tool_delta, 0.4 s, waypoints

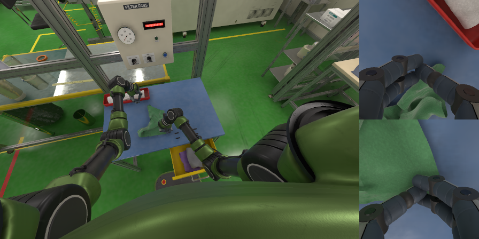R -95 839 345, 0 100 1, 98 0 20, 0, tips 0 0 142, 12 1 144, -12 2 144. L -311 752 562, 0 100 0, 64 0 76, 0, tips 0 4 145, 12 -4 147, -12 -6 146. Base. Camera 1654, 0 88 47, 100 0 0

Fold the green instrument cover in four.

R501504485501499500500t500499498i500503499m500503499 L494478500500500501502t500510501i500491501m500491501 B500500500
